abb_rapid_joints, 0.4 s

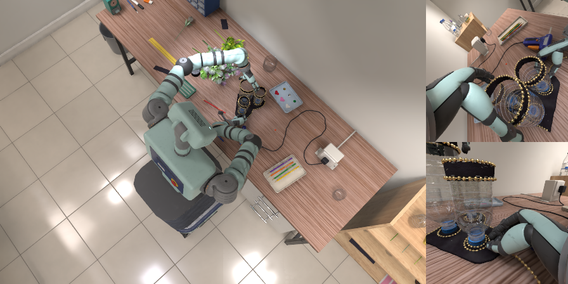R joints 81 1 -116 76 53 -109 -138, 500 67 20, 65 37 -67, 63 -75 20, 3, tips 13 31 104, 18 47 105, 3 46 105. L joints 75 44 -59 64 129 -80 -32, 595 135 177, -1 2 -100, -13 99 2, 81, tips 13 19 98, 18 -98 99, 4 -98 100. Torso joints 242. Base. Camera -143 -376 1753, 22 23 -95, 75 -67 1
T_ROB_R: MoveAbsJ [81.4,1.0,-115.5,76.0,52.9,-108.9,-137.9], vmax, fine, tool0;
T_ROB_R: g_MoveTo 3.2;
T_ROB_R: Set_thumb [12.9,31.1,104.2];
T_ROB_R: Set_index [18.0,47.4,105.1];
T_ROB_R: Set_middle [3.5,46.4,105.0];
T_ROB_L: MoveAbsJ [75.2,44.0,-58.7,64.2,129.1,-79.9,-32.2], vmax, fine, tool0;
T_ROB_L: g_MoveTo 80.6;
T_ROB_L: Set_thumb [12.7,19.4,98.4];
T_ROB_L: Set_index [17.8,-97.8,99.3];
T_ROB_L: Set_middle [3.8,-98.1,100.5];
Set_torso [241.5];
Set_base [0.0,0.0,0.0];

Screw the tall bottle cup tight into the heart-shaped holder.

T_ROB_R: MoveAbsJ [81.0,0.8,-115.8,75.2,52.6,-107.8,-138.2], vmax, fine, tool0;
T_ROB_R: g_MoveTo 4.7;
T_ROB_R: Set_thumb [12.1,30.6,104.4];
T_ROB_R: Set_index [18.1,47.3,105.1];
T_ROB_R: Set_middle [3.3,49.1,106.9];
T_ROB_L: MoveAbsJ [77.8,54.2,-71.1,88.5,89.6,-56.0,33.3], vmax, fine, tool0;
T_ROB_L: Set_thumb [12.9,19.3,98.8];
T_ROB_L: Set_index [18.0,-98.6,98.6];
T_ROB_L: Set_middle [3.8,-98.8,100.0];
